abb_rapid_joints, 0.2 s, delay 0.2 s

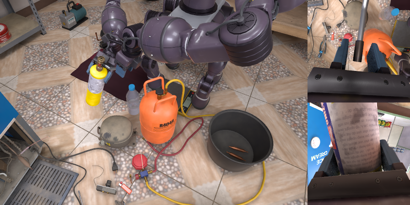R joints 27 34 -22 107 -54 -36 60, 589 -239 451, 90 0 -43, -16 92 -34, 75. L joints 117 40 -98 109 53 -53 -167, 588 -80 561, 6 -33 -94, -99 8 -9, 39. Torso joints 5. Camera 1067 311 1109, -55 -30 -78, -49 87 2
T_ROB_R: MoveAbsJ [27.4,33.9,-22.4,106.8,-53.9,-35.6,60.4], vmax, fine, tool0;
T_ROB_R: g_MoveTo 74.7;
T_ROB_L: MoveAbsJ [116.5,39.6,-97.8,108.8,52.6,-53.0,-167.3], vmax, fine, tool0;
T_ROB_L: g_MoveTo 39.3;
Set_torso [5.0];

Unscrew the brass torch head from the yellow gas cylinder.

T_ROB_R: MoveAbsJ [27.2,33.9,-22.4,107.1,-54.3,-35.8,60.3], vmax, fine, tool0;
T_ROB_R: g_MoveTo 60.0;
T_ROB_L: MoveAbsJ [116.5,39.5,-97.8,108.8,52.7,-53.0,-167.3], vmax, fine, tool0;
T_ROB_L: g_MoveTo 0.3;
